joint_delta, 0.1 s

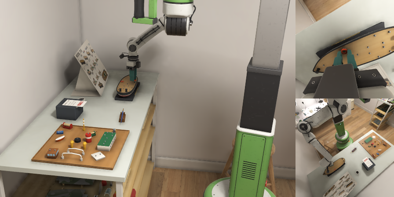R joints 78 92 -129 99 85 -51 -157, 710 -355 930, 0 0 -100, 2 100 0, 19. Torso joints 575. Base. Camera -148 1606 1692, 33 -86 -39, -93 -37 2

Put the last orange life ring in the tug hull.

R497494493495496507501498 T498 B500500500
